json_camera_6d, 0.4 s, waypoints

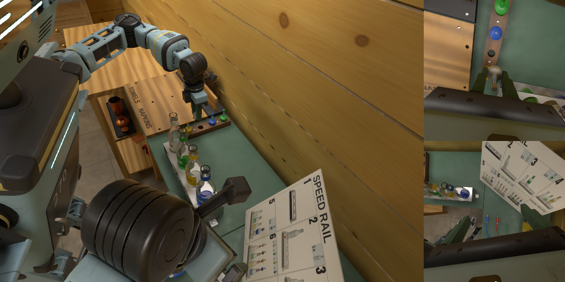R 2 160 385, 30 41 86, 69 53 -50, 110. L -59 -105 936, 0 68 73, 45 65 -61, 30. Base. Camera 1578, 1 -68 -73
{"right": {"position": [0.002, 0.160, 0.385], "rotation": [0.659, -0.742, 0.122, 0.688, 0.530, -0.495], "gripper": 0.110}, "left": {"position": [-0.059, -0.105, 0.936], "rotation": [0.894, -0.331, 0.303, 0.449, 0.653, -0.610], "gripper": 0.030}, "base": [0.000, 0.000, 0.000]}

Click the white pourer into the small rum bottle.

{"right": {"position": [0.002, 0.161, 0.385], "rotation": [0.663, -0.739, 0.120, 0.684, 0.533, -0.498], "gripper": 0.110}, "left": {"position": [-0.090, -0.131, 0.822], "rotation": [0.895, -0.330, 0.299, 0.446, 0.656, -0.609], "gripper": 0.000}, "base": [0.000, 0.000, -0.001]}
